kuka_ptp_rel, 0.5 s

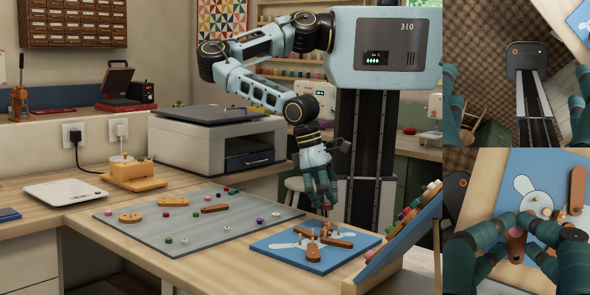R joints 48 68 -79 119 -112 55 -105, 392 -200 84, 13 30 -95, 91 -41 0, 0, tips 19 -6 131, 19 7 130, -19 16 131, -19 -17 131. L joints 110 39 -83 109 -68 103 -16, 396 112 414, 0 0 -100, 0 -100 0, 112, tips 19 66 131, 19 -66 131, -19 -66 131, -19 66 131. Torso joints 867. Base. Camera 1587 -415 455, -98 -3 -21, -3 100 2

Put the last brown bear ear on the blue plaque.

R: PTP_REL {A1 4.71, A2 -13.38, A3 -0.98, A4 -14.51, A5 9.25, A6 8.45, A7 -30.60}
L: PTP_REL {A1 0.04, A2 0.03, A3 0.04, A4 0.15, A5 0.05, A6 0.00, A7 0.13}
